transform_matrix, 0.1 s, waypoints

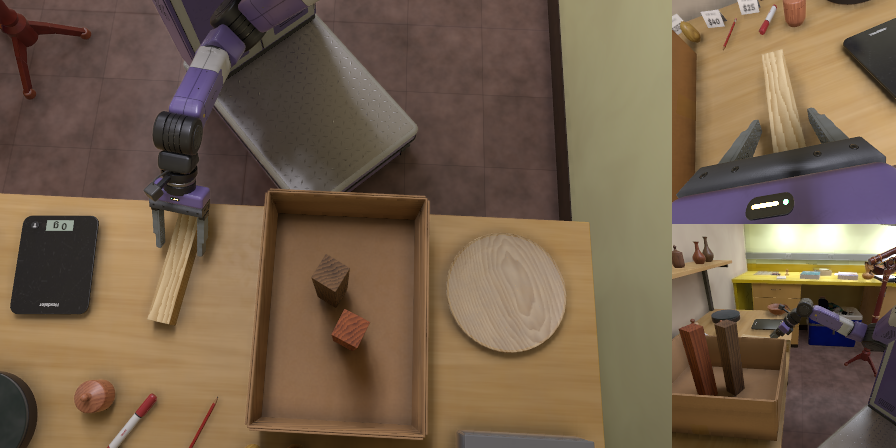R 418 -580 809, 43 -52 -74, -77 -63 0, 80. Camera 818 -466 1925, -20 15 -97, 62 78 -1
matrix: 0.469 -0.774 0.427 0.418 -0.569 -0.634 -0.523 -0.580 0.675 0.002 -0.737 0.809; gripper: 0.080

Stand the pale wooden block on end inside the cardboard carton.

matrix: 0.461 -0.773 0.436 0.425 -0.567 -0.635 -0.525 -0.589 0.683 -0.005 -0.731 0.783
